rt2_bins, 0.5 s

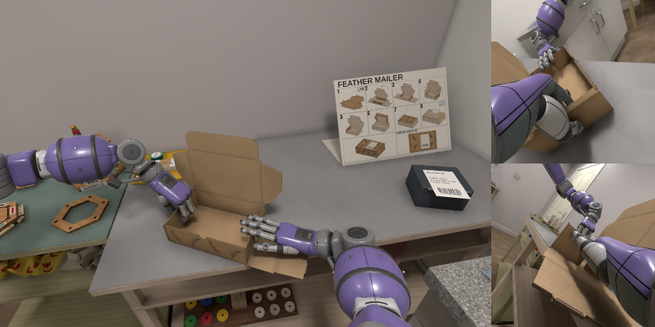R 538 -163 -18, 2 60 -80, -1 80 60, 30, tips 56 104 74, 26 144 96, 4 153 102, -18 145 98. L 535 96 33, 4 -2 -100, 2 100 -2, 5, tips 17 -35 123, 23 -55 122, 5 -54 123, -10 -44 56. Base. Camera 146 -297 558, 75 34 -57, 37 -93 -7

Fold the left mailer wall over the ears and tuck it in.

0 128 128 128 128 128 128 186 128 128 128 129 127 128 128 128 128 129 127 129 128 128 127 128 128 128 223 127 147 135 129 122 129 128 120 131 128 127 129 128 128 128
